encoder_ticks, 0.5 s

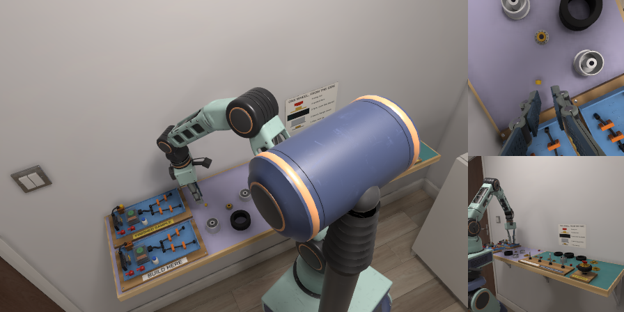R joints 5 34 17 97 -16 57 -39, 523 45 80, -6 -9 -99, -85 53 1, 21. Torso joints 354. Base. Camera -187 396 1005, 57 -43 -70, -68 -72 -11
2101,2431,2238,3147,1864,2692,1606,21,354,0,0,2048

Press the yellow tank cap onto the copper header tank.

2039,2520,2170,3018,1865,2824,1778,21,354,0,0,2048
